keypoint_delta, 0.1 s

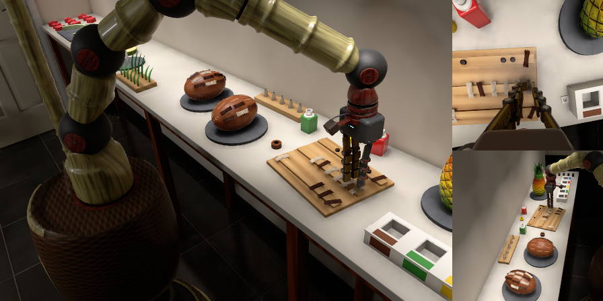R 257 598 733, 1 100 -1, 43 -1 -90, 22. Base. Camera 1510, -6 55 83, 99 11 0

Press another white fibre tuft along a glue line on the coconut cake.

R503506499501500497501499497 B500500500
